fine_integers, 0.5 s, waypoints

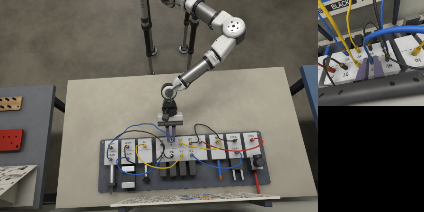R 897 -45 98, 82 0 -57, -1 -100 -1, 14. Base. Camera 1089 -66 1110, -33 -3 -94, 5 100 -4
89695,-4545,9779,-27805,131,-14560,1358,0,0,0

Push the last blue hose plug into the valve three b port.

90517,-4542,7996,-27807,128,-14539,36,-8,-2,0
